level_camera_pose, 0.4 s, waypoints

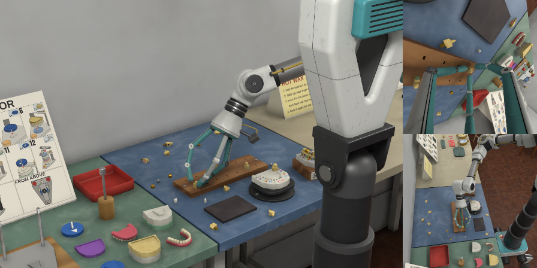R -17 836 1519, -47 81 -36, -64 -59 -49, 24, tips 0 -14 197, 18 10 199, -18 10 199. Base. Camera 869, 0 42 91, 100 1 0
R496709630453581464436441451024t500500500i500500500m500500500 B500500500

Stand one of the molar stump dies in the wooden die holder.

R496709630471593477426463444036t500480505
